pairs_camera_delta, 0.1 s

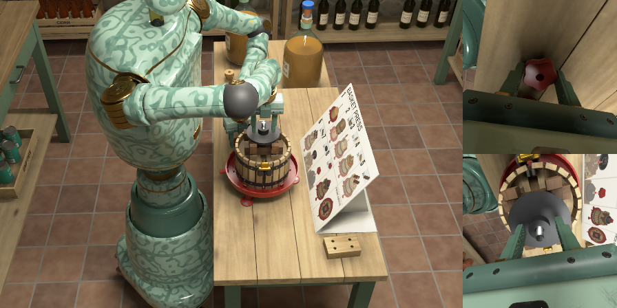R 100 -81 1689, 1 71 70, 100 -3 1, 50. L 31 -43 1971, 2 71 70, 97 -19 17, 51. Base. Camera 1366, -1 -71 -70

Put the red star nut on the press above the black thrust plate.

R: position x=+0 y=-5 z=-3 rotation rx=-0.1 ry=+0.0 rz=-0.1 | L: position x=+0 y=-3 z=-3 rotation rx=+0.0 ry=-0.4 rz=-0.3 grip=-10 | base forward=+0 left=+0 turn_left=+0.0
